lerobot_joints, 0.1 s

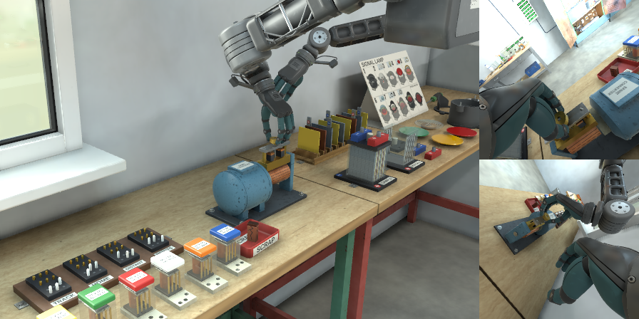R joints 51 46 -76 93 92 -39 -77, 533 -111 248, 39 10 -92, -17 98 4, 46, tips 15 16 125, 21 77 125, 4 78 125, -12 78 122. L joints 57 19 -87 73 92 -97 -129, 404 80 193, -1 -1 -100, 100 -7 -1, 24, tips 15 -26 125, 21 -65 126, 4 -65 126, -12 -58 122. Torso joints 616. Base. Camera -536 1266 707, 63 -69 -36, -74 -68 2
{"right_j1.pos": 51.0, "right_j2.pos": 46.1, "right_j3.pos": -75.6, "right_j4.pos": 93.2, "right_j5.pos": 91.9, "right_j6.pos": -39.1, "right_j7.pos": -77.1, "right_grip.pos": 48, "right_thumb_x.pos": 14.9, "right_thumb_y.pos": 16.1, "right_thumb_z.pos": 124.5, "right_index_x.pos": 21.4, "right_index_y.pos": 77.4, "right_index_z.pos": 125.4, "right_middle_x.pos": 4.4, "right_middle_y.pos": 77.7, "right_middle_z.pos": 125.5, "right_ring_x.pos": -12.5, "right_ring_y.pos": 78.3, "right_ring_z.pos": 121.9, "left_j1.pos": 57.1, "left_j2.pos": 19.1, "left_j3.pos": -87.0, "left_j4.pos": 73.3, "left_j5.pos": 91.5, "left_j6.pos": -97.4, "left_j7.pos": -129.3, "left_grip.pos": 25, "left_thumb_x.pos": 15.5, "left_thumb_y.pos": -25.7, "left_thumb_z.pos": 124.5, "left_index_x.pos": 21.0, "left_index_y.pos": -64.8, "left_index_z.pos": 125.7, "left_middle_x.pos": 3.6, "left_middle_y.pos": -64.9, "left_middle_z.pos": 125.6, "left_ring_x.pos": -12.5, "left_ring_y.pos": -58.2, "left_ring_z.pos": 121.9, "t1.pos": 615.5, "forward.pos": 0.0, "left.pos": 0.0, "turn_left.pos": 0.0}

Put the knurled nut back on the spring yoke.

{"right_j1.pos": 51.1, "right_j2.pos": 46.1, "right_j3.pos": -75.6, "right_j4.pos": 93.3, "right_j5.pos": 91.9, "right_j6.pos": -39.1, "right_j7.pos": -77.0, "right_grip.pos": 49, "right_thumb_x.pos": 14.8, "right_thumb_y.pos": 16.2, "right_thumb_z.pos": 124.2, "right_index_x.pos": 21.3, "right_index_y.pos": 77.3, "right_index_z.pos": 125.3, "right_middle_x.pos": 4.4, "right_middle_y.pos": 77.6, "right_middle_z.pos": 125.5, "right_ring_x.pos": -12.5, "right_ring_y.pos": 78.8, "right_ring_z.pos": 121.8, "left_j1.pos": 55.7, "left_j2.pos": 22.8, "left_j3.pos": -84.6, "left_j4.pos": 75.5, "left_j5.pos": 94.8, "left_j6.pos": -91.8, "left_j7.pos": -119.0, "left_grip.pos": 27, "left_thumb_x.pos": 15.4, "left_thumb_y.pos": -23.7, "left_thumb_z.pos": 124.5, "left_index_x.pos": 21.0, "left_index_y.pos": -66.8, "left_index_z.pos": 125.8, "left_middle_x.pos": 3.6, "left_middle_y.pos": -67.0, "left_middle_z.pos": 125.7, "left_ring_x.pos": -12.5, "left_ring_y.pos": -60.2, "left_ring_z.pos": 121.9, "t1.pos": 615.0, "forward.pos": 0.0, "left.pos": 0.1, "turn_left.pos": 0.0}
